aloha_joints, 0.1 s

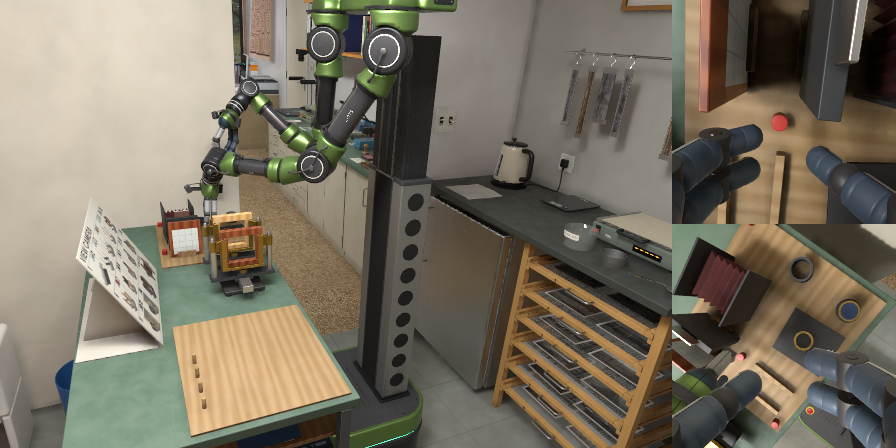R joints 32 -5 137 46 -99 125, 433 -330 1184, 25 0 -97, -74 -65 -19, 27, tips 0 -23 145, 12 22 147, -12 22 147. L joints -39 24 66 29 -62 120, 522 -185 979, 13 1 -99, 0 -100 -1, 27, tips 0 23 146, 12 -22 146, -12 -22 147. Torso joints 821. Base. Camera 723 1384 1605, -37 -85 -38, -92 39 4
[-0.687, 0.424, 1.157, 0.505, -1.079, 2.087, 0.22, 0.000, 0.023, 0.146, 0.012, -0.022, 0.146, -0.012, -0.022, 0.147, 0.566, -0.082, 2.389, 0.799, -1.732, 2.189, 0.22, 0.000, -0.023, 0.145, 0.012, 0.022, 0.147, -0.012, 0.022, 0.147, 0.821, 0.000, 0.000, 0.000]

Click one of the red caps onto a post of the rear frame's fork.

[-0.678, 0.448, 0.981, 0.572, -0.949, 1.983, 0.22, 0.000, 0.023, 0.146, 0.012, -0.022, 0.146, -0.012, -0.022, 0.147, 0.567, -0.082, 2.388, 0.800, -1.732, 2.188, 0.22, 0.000, -0.024, 0.145, 0.012, 0.022, 0.147, -0.012, 0.022, 0.147, 0.821, 0.000, 0.000, 0.000]
